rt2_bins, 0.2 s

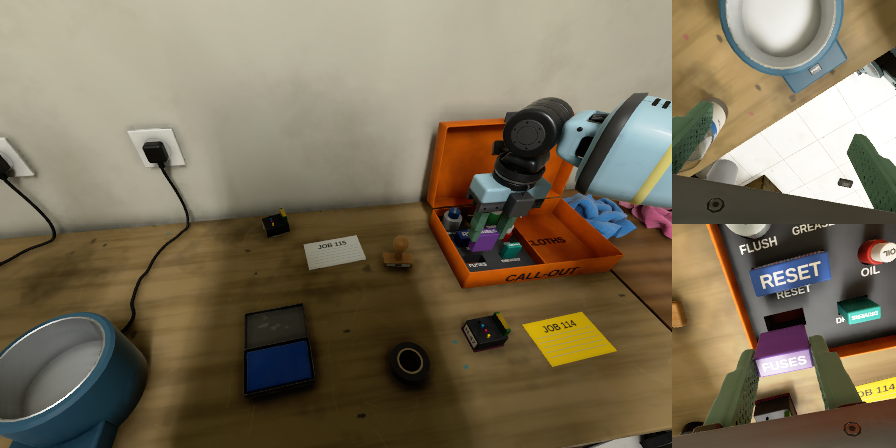R 555 -355 910, -1 1 -100, -2 -100 -1, 41. L 341 379 1051, 0 0 -100, -76 -65 0, 110. Base. Head -9 43. Camera 198 -13 1310, 72 -11 -68, -15 -99 0

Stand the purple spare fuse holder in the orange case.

0 129 127 116 128 128 128 164 128 128 128 128 128 128 0 128 128 128 128 128
